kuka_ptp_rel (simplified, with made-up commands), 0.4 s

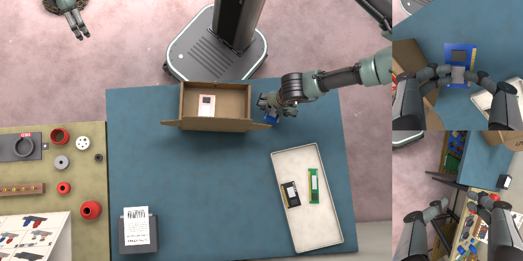R joints 2 22 112 54 -89 -51, 470 -194 1034, 26 55 -79, 33 72 61, 36, tips 0 -27 146, 12 26 146, -12 25 146. L joints -55 83 123 45 -48 -24, 243 409 920, 6 0 -100, -31 95 -2, 18, tips 0 19 129, 12 -17 130, -12 -17 131. Torso joints 872. Base. Camera 604 388 2161, -11 -10 -99, -66 75 0

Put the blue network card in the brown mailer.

R: PTP_REL {A1 -0.28, A2 0.17, A3 0.41, A4 0.09, A5 0.11, A6 0.17}
R: GRIP(35.9)
L: PTP_REL {A1 10.13, A2 -11.33, A3 5.40, A4 -0.81, A5 -16.19, A6 6.18}
L: GRIP(3.8)
